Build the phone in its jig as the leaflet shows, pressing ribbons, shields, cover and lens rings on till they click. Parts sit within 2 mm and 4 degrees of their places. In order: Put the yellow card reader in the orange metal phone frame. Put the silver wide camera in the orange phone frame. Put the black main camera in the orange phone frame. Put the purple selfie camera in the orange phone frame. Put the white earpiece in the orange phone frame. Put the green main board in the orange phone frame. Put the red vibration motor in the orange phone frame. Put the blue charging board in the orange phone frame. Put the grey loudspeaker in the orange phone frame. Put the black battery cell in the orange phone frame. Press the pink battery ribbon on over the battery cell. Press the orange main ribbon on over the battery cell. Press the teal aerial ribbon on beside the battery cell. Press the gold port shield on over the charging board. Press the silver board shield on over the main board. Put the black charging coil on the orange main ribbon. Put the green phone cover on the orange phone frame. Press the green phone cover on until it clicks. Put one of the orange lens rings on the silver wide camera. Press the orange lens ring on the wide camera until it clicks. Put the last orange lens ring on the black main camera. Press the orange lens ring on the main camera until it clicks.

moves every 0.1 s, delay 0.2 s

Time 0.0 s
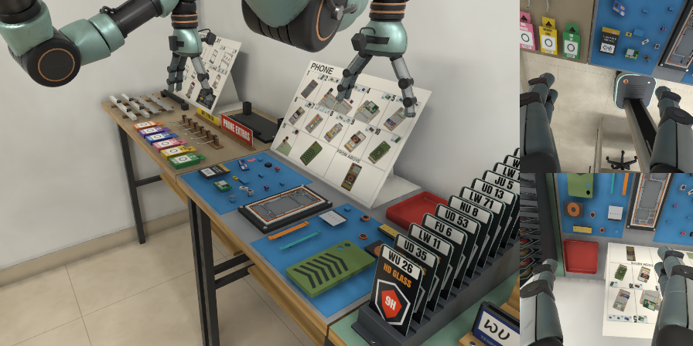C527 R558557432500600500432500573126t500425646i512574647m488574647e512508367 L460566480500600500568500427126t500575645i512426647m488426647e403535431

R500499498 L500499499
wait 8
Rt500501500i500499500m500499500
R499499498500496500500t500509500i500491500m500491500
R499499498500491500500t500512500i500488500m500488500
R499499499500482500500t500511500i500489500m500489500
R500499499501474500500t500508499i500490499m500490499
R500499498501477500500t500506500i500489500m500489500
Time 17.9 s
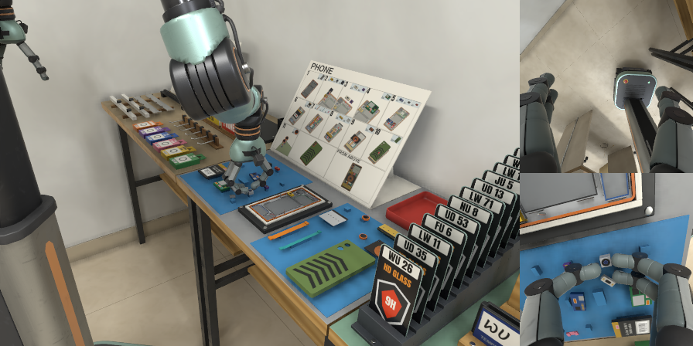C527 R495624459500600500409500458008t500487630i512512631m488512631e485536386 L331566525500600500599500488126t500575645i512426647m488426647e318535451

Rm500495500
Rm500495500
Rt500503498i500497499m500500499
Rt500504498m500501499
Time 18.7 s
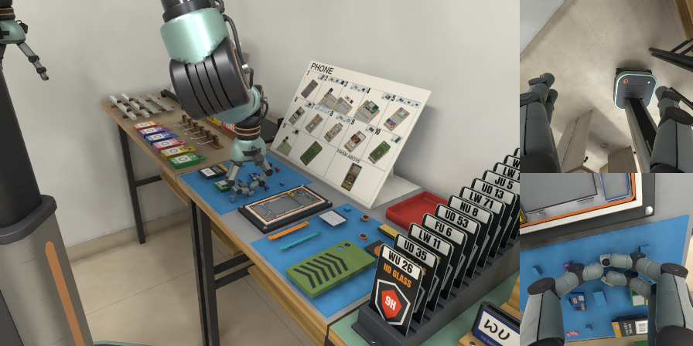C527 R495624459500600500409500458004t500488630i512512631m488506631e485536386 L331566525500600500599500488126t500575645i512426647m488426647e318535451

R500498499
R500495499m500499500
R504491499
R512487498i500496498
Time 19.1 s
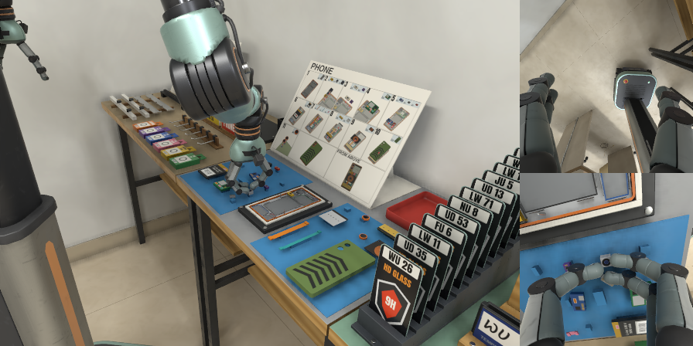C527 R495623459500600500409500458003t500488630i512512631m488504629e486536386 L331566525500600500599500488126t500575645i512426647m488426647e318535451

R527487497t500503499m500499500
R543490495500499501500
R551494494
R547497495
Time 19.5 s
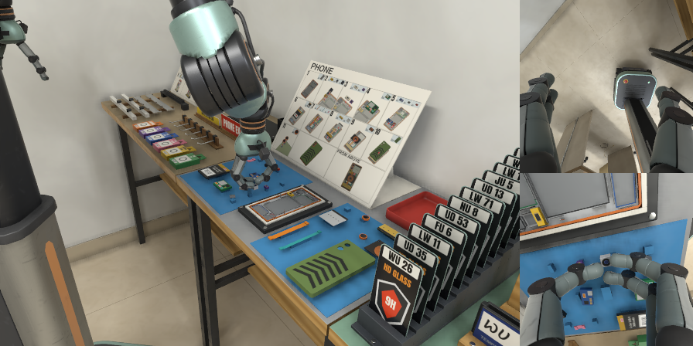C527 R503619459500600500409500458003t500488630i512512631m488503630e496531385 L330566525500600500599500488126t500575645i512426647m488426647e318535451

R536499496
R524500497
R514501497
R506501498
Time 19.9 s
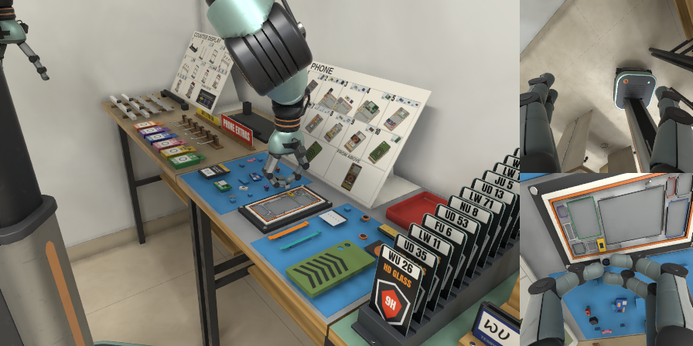C527 R520618457499600500410499457002t500488630i512512631m488502629e507524387 L331566525500600500599500488126t500575645i512426647m488426647e318535451

R502500499
hold
hold
hold
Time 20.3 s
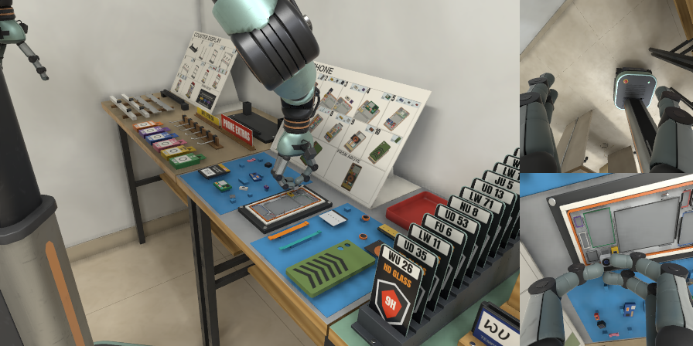C527 R523619457500600500410500457002t500488630i512512631m488502629e508524388 L331566525500600500599500488126t500575645i512426647m488426647e318535451

R499503500500500499500
R499506499
R499507499500500499500
R500506499
R500504499
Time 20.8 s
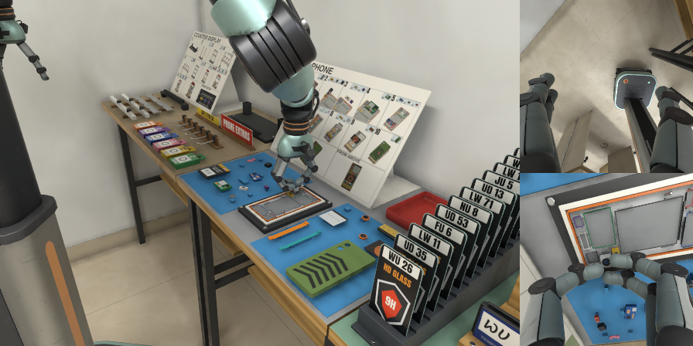C527 R523621457500600500410500457002t500488630i512512631m488502629e506526388 L331566525500600500599500488126t500575645i512426647m488426647e318535451

R500503499
hold
hold
hold
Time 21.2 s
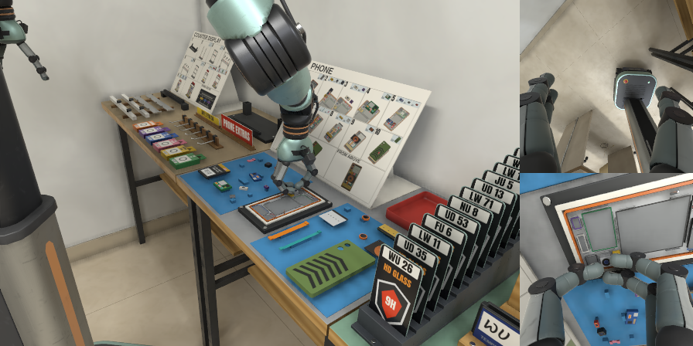C527 R523623457501600500410501457002t500488630i512512631m488502629e505527389 L331566525500600500599500488126t500575645i512426647m488426647e318535451

Rt500501499i500498499
Rt500499500i500499500
Rt500498500i500502500m500502500
Rt500497500i500503500m500503500
Rt500496500i500505500m500509500
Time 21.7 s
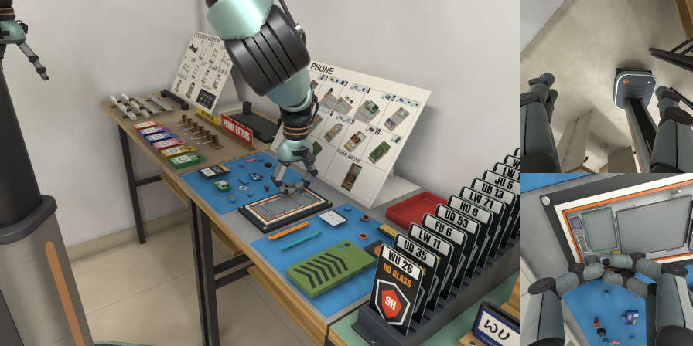C527 R523623457501600500410501457003t500488630i512512631m488503629e505527389 L331566525500600500599500488126t500575645i512426647m488426647e318535451

Rt500498500i500501500m500510501
hold
hold
R500498500
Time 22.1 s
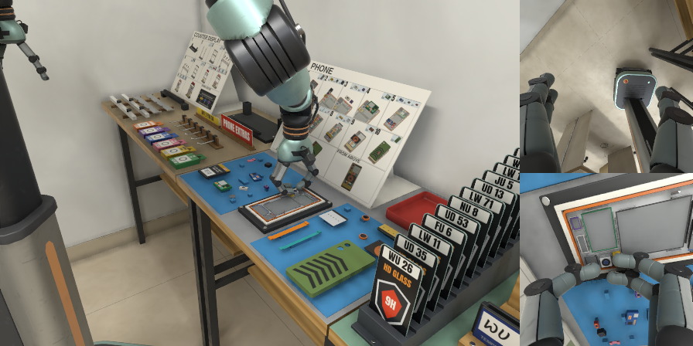C527 R523623457501600500410501457012t500484630i512515631m488511630e505527389 L331566525500600500599500488126t500575645i512426647m488426647e318535451

R499495500t500501499
R497493506500498500500
R494493516500495500500
R489493533500491500500
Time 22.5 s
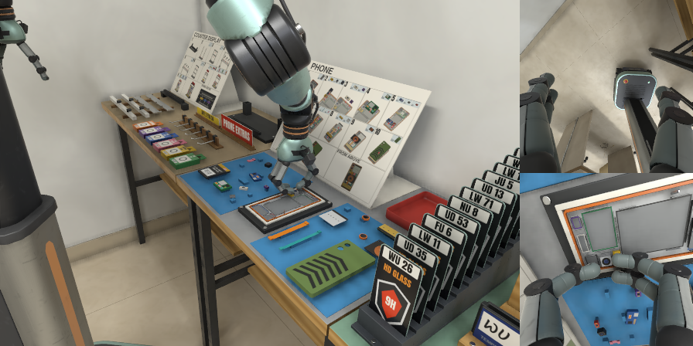C527 R523622457501600500410501457012t500485630i512514631m488514630e505526389 L331566525500600500599500488126t500575645i512426647m488426647e318535451

R483495547500487500500
R479497558500484500500
R477499563500483500500
R479500558500484500500
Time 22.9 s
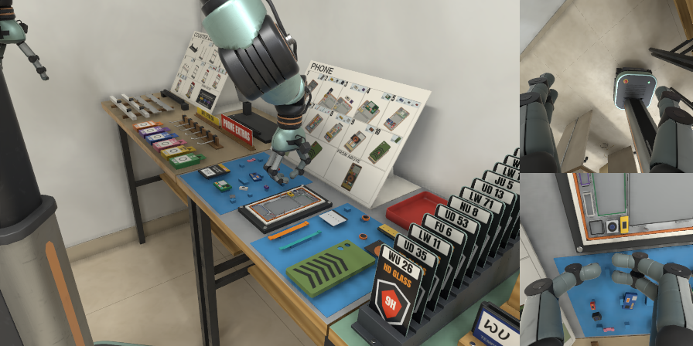C527 R518620472500600500417500444012t500485629i512514631m488514630e498534403 L331566525500600500599500488126t500575645i512426647m488426647e318535451

R482501549500486500500
R487502534500490500500
R491502524501493500500
R494503514501496500500
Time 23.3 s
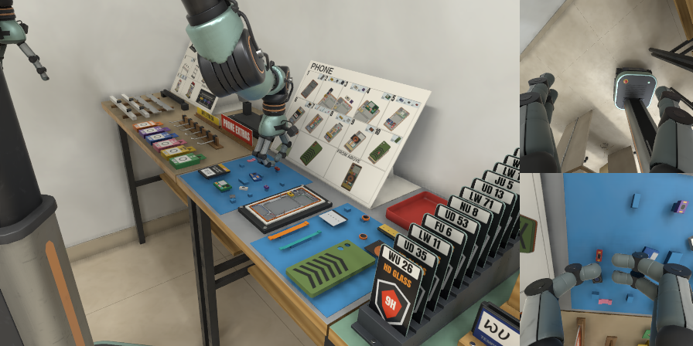C527 R510620495500600499431499428012t500485629i512514631m488514630e488537424 L331566525500600500599500488126t500575645i512426647m488426647e318535451

R498502505
R499501501
hold
hold
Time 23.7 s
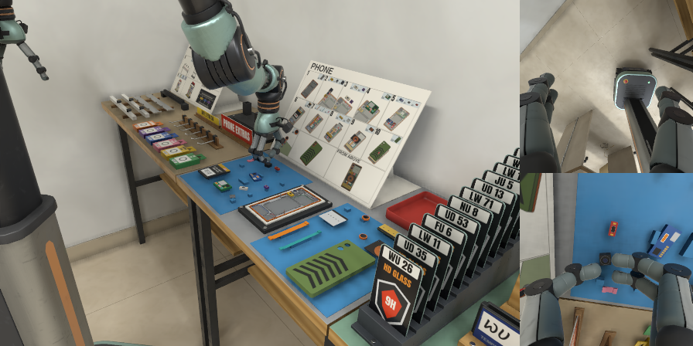C527 R508622500500600500435500424012t500485629i512514631m488514630e486536428 L331566525500600500599500488126t500575645i512426647m488426647e318535451

hold
R500503499t500498500i500501500m500502500
R500507499
R500508499
R500506499
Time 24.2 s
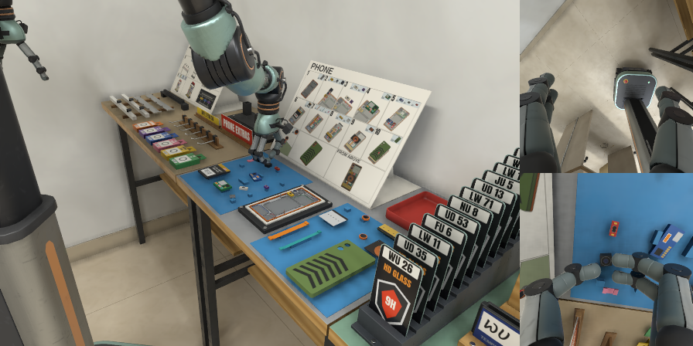C527 R508623500500600500434500425014t500484629i512515631m488515630e486536429 L331566525500600500599500488126t500575645i512426647m488426647e318535451

R500503499
R500502499
hold
hold
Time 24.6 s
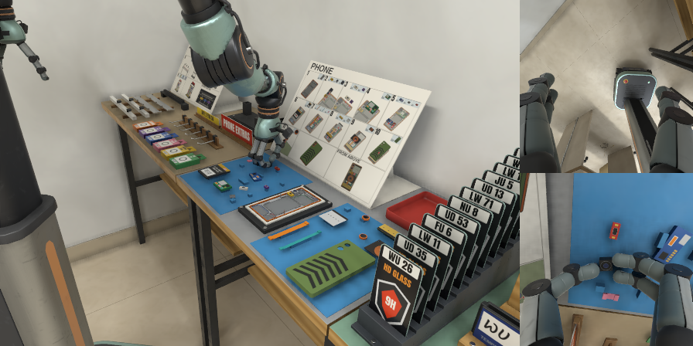C527 R508626500500600500434500425015t500483629i512515631m488516631e486536430 L331566525500600500599500488126t500575645i512426647m488426647e318535451

hold
Rt500506500i500495500m500495500
hold
Ri500495500m500495500
Rt500500499i500498499m500499499
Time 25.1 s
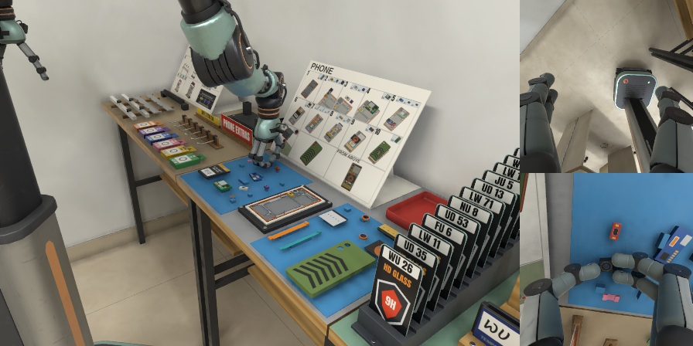C527 R508626500500600500434500425010t500486630i512513631m488513631e486536430 L331566525500600500599500488126t500575645i512426647m488426647e318535451

Rt500502498i500497498m500498498
hold
R500498499t500503498i500497498m500498499
R500496499
R501492497
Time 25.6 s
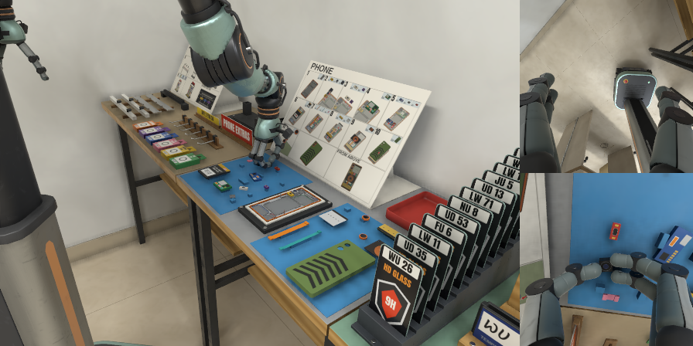C527 R508626500500600500434500425010t500486630i512513631m488513631e486536430 L331566525500600500599500488126t500575645i512426647m488426647e318535451

R502486493500501500500
R508483482500503500500
R515484467500506500500
R521488453500508500500
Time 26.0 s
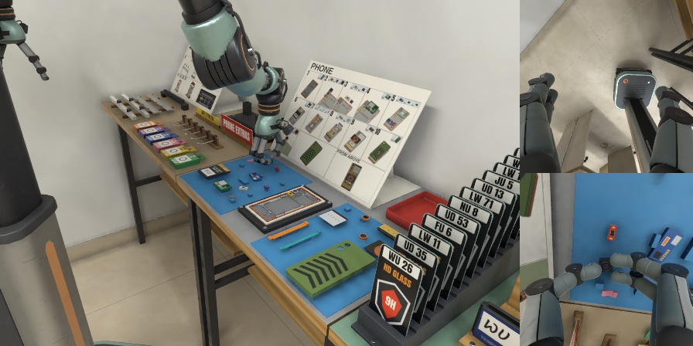C527 R509621497500600500433500426010t500486630i512513631m488513631e488537425 L331566525500600500599500488126t500575645i512426647m488426647e318535451

R525492445500509501500
R525495444500510501500
R524498447500510500500
R521499454500508500500
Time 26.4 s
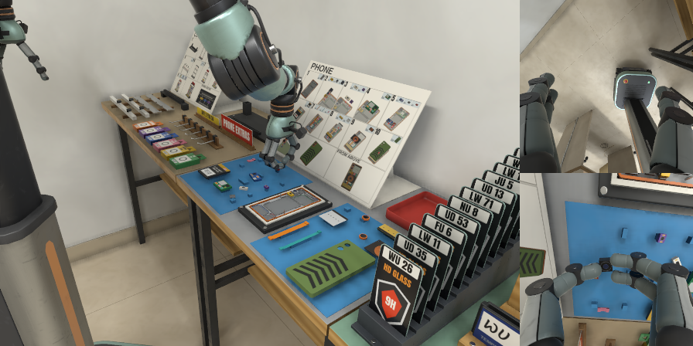C527 R519617477500600500424500435010t500486630i512513631m488513631e499533404 L331566525500600500599500488126t500575645i512426647m488426647e318535451

R517500462500506500500
R512501473500505501500
R508502480
R505502489500502500500
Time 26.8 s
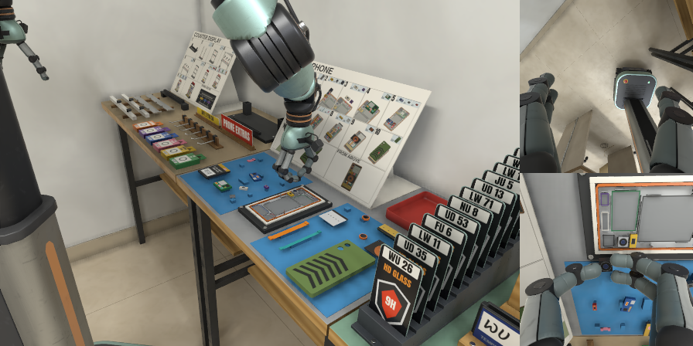C527 R526618461500600500418500443010t500486630i512513631m488513631e508525391 L331566525500600500599500488126t500575645i512426647m488426647e318535451

R502502494
R500501498
hold
hold
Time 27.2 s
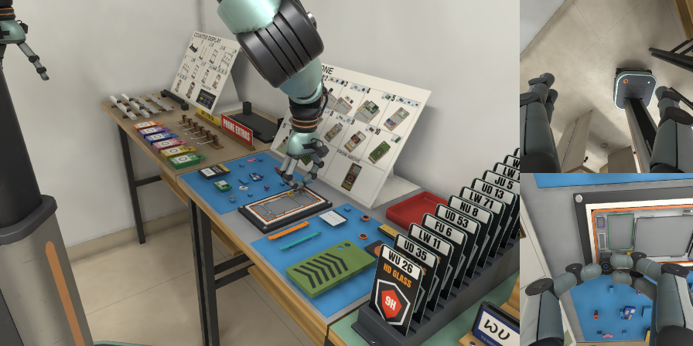C527 R528619458500600500417500444010t500486630i512513631m488513631e509524390 L331566525500600500599500488126t500575645i512426647m488426647e318535451

R500503499
R500506499
R499507499501501500500
R499505499
R500504499
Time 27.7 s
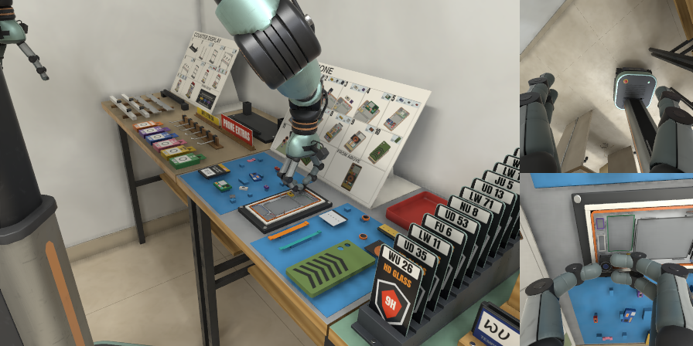C527 R528621458500600500417500444010t500486630i512513631m488513631e508525390 L331566525500600500599500488126t500575645i512426647m488426647e318535451

R500502500
hold
hold
hold
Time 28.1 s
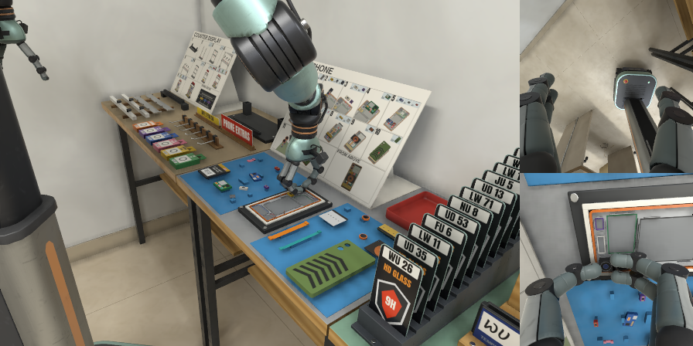C527 R528622458500600501417500445010t500486630i512513631m488513631e507526391 L331566525500600500599500488126t500575645i512426647m488426647e318535451

Ri500498499
Rt500501500i500499500m500499500
Rt500499500i500501500m500501500
Rt500498500i500502500m500502500
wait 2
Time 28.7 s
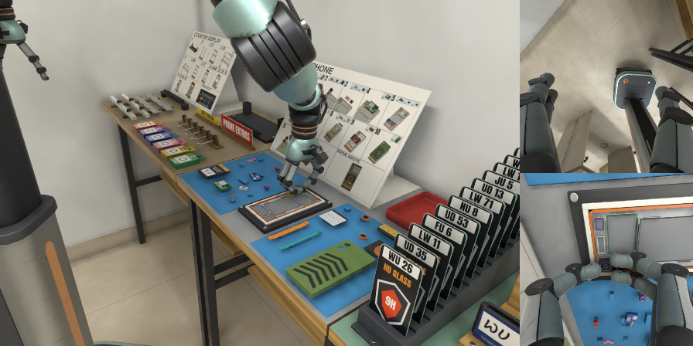C527 R528622458500600501417500445012t500485630i512513631m488513631e507526391 L331566525500600500599500488126t500575645i512426647m488426647e318535451

hold
R499498499i500501500
R498496499
R492493502500502500500i500502500
R483492506500504500500i500501500
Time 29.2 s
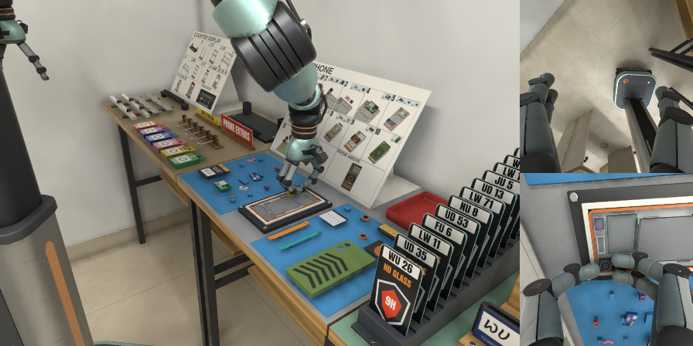C527 R527622458500600501417500445014t500484630i512514631m488515631e507525391 L331566525500600500599500488126t500575645i512426647m488426647e318535451

R470493510500508500500
R462496513499510500500
R462498514499510500500
R468500512500508500500
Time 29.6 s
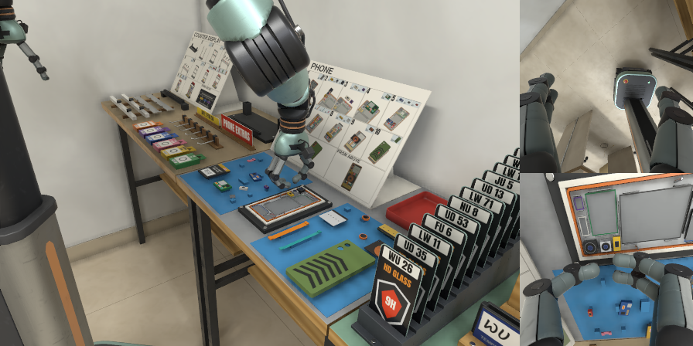C527 R517620462500600500412500453015t500483630i512515631m488515631e502529390 L331566525500600500599500488126t500575645i512426647m488426647e318535451

R477501509500506500500
R485501505500504500500
R492501502500502500500
R496501500
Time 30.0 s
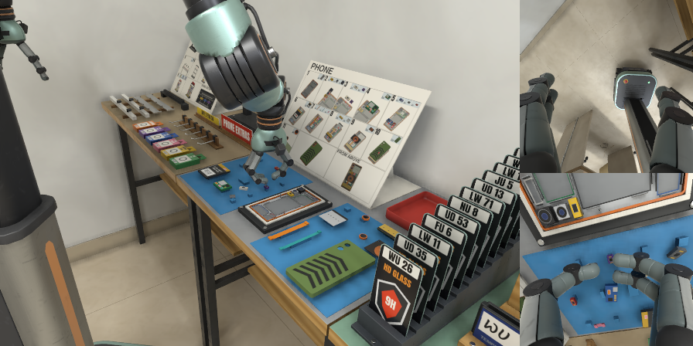C527 R507620466500600500408500461015t500483630i512515631m488515631e494534392 L331566525500600500599500488126t500575645i512426647m488426647e318535451

hold
hold
hold
R500503500t500501500i500499500m500499500
R500506500500501500500
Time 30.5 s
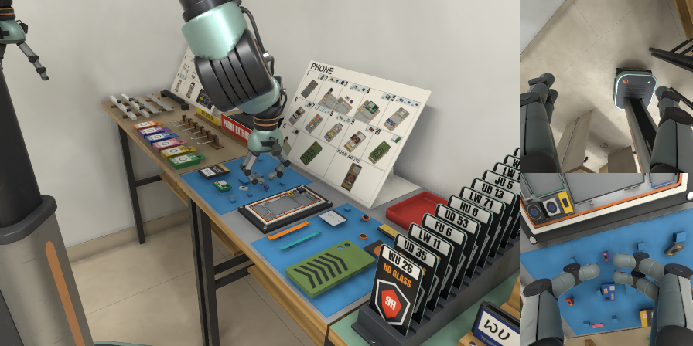C527 R506621466500600500407500462015t500483630i512515631m488515631e493534393 L331566525500600500599500488126t500575645i512426647m488426647e318535451

R499507499t500501500
R499506499
R499505499
R500503499
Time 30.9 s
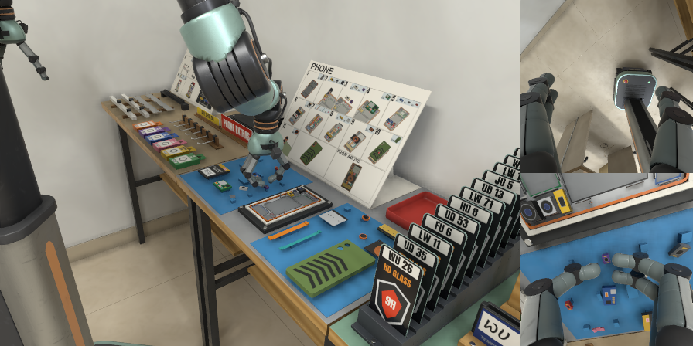C527 R506623466500600500407500463013t500484630i512515631m488514631e492535394 L331566525500600500599500488126t500575645i512426647m488426647e318535451

hold
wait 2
Rt500505500i500495500m500495500
hold
Ri500495500m500495500
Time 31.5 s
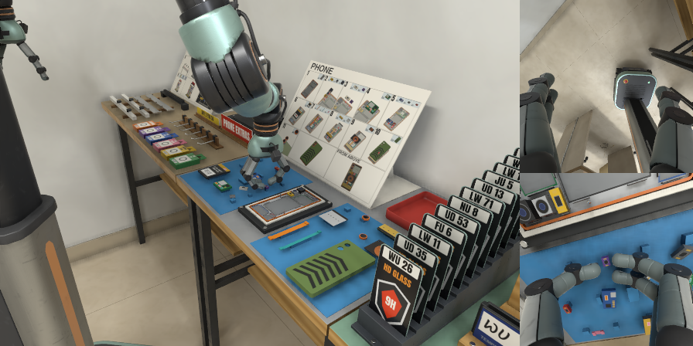C527 R506624466500600500407500463013t500485630i512514631m488514631e492535394 L331566525500600500599500488126t500575645i512426647m488426647e318535451

Rt500504500i500495500m500495500
Rt500504500i500495500m500495500
Rt500500499i500499499m500500499
Rt500501497i500497497m500500498
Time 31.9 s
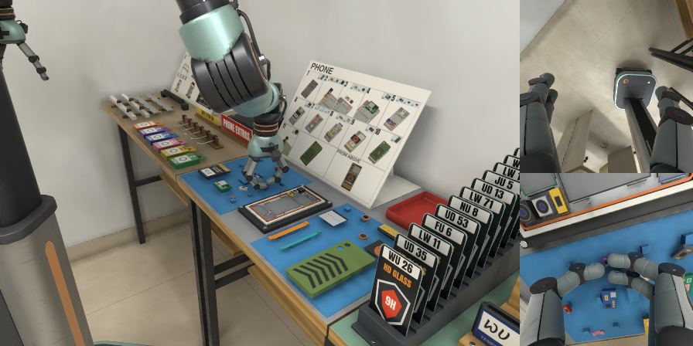C527 R506624466500600500407500463002t500490630i512510632m488507631e492535394 L331566525500600500599500488126t500575645i512426647m488426647e318535451

Rm500501499
R500498500t500503498i500496498m500498500
R500496500t500503499
R502492498
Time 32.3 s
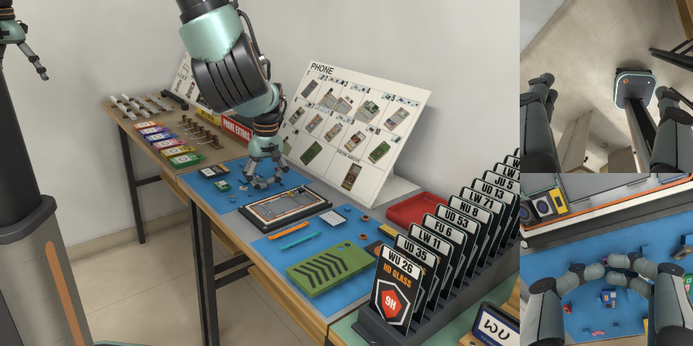C527 R506624466500600500407500463002t500489629i512509631m488507629e492535394 L331566525500600500599500488126t500575645i512426647m488426647e318535451

R506488495
R517487489
R532489481
R542493475
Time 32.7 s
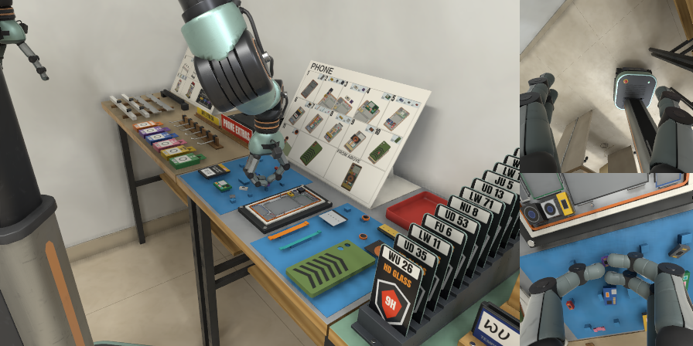C527 R507621465500600500407500463001t500489629i512510631m488505630e496533392 L331566525500600500599500488126t500575645i512426647m488426647e318535451

R546496474
R543498476
R535499480
R525500485
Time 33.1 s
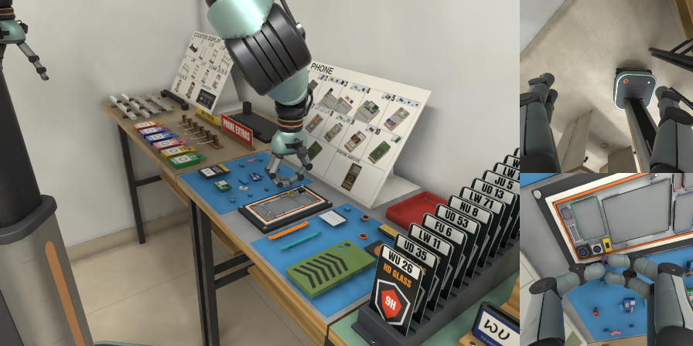C527 R524619456500600500407500463001t500489629i512510631m488505630e510522387 L331566525500600500599500488126t500575645i512426647m488426647e318535451

R516500489
R509501493
R504501496
R501501498
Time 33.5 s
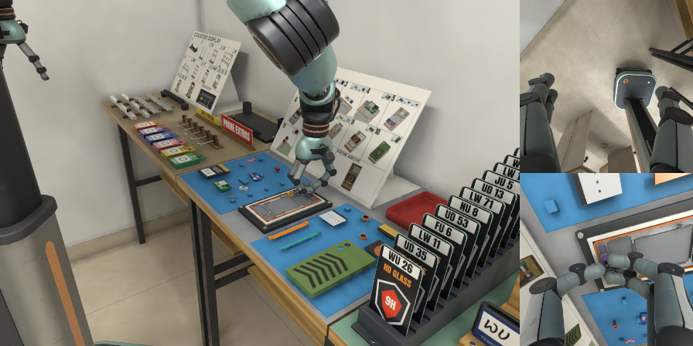C527 R534619451500600500407499463001t500489629i512510631m488505630e514518386 L331566525500600500599500488126t500575645i512426647m488426647e318535451

hold
hold
hold
R499503500
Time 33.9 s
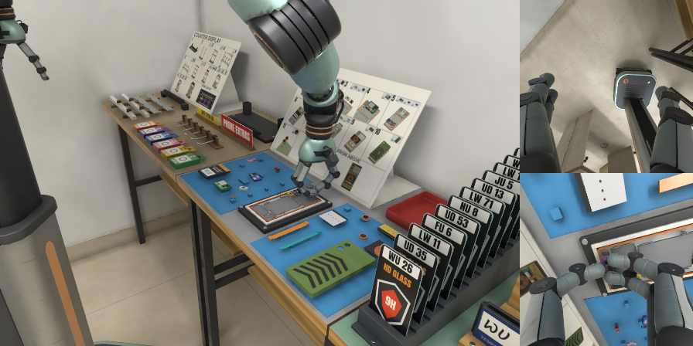C527 R535620450500600500407500463001t500489629i512510631m488505630e514518386 L331566525500600500599500488126t500575645i512426647m488426647e318535451

R499506499499500499500
R499506499
R500505500
R500504499
R499503499
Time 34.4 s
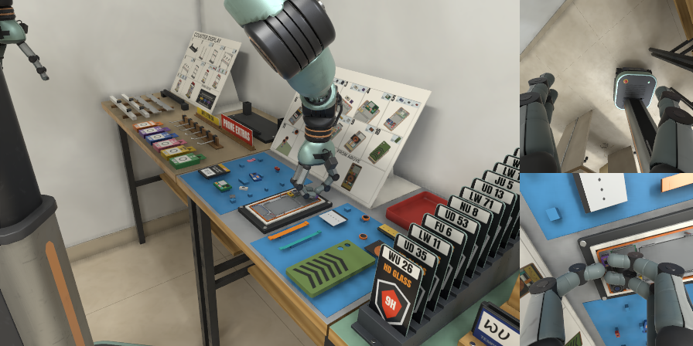C527 R535622450500600499407500463001t500489629i512510631m488505630e512521388 L331566525500600500599500488126t500575645i512426647m488426647e318535451

hold
hold
hold
Rt500501500i500497499
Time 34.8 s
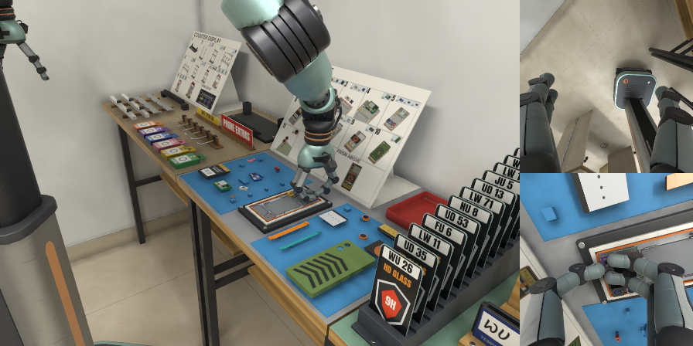C527 R535623450500600499407500463001t500489629i512510631m488505630e511522388 L331566525500600500599500488126t500575645i512426647m488426647e318535451

R500499499t500499500i500499500
Rt500498500i500502500m500502500
Rt500497500i500504500m500503500
Rt500495500i500506500m500507500
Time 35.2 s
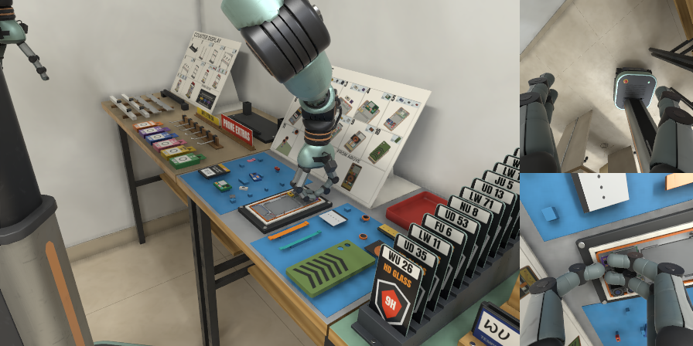C527 R535623450500600499407500463001t500489630i512509631m488505630e511521388 L331566525500600500599500488126t500575645i512426647m488426647e318535451

Rt500497500i500504500m500507501
Rm500506501
hold
R499497500i500500499
